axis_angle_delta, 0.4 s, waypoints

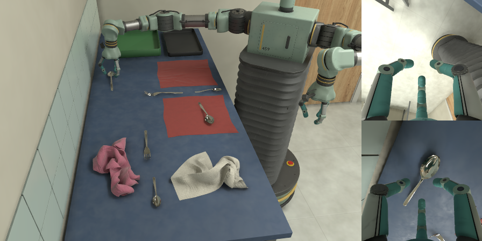R 387 -771 49, 6 -8 -99, -64 76 -10, 56, tips 0 -36 147, 31 18 147, -31 18 147. L 451 252 150, 0 0 -100, 0 -100 0, 40, tips 0 28 146, 24 -14 147, -24 -14 147. Base. Camera 1554 257 874, -70 -37 -61, -47 88 0

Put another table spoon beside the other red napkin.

right position: -0.3 0.4 -3.2; rotation: 0.32 -0.29 -0.90 1.0; gripper: 5.6; thumb: 0.0 0.0 0.0; index: 0.0 0.0 0.0; middle: 0.0 0.0 0.0
left position: 0.0 0.0 0.0; rotation: -0.69 -0.72 0.02 0.1; gripper: 4.1; thumb: 0.0 0.1 0.0; index: 0.0 0.0 0.0; middle: 0.0 0.0 0.0
base: 0.0 0.0 0.0
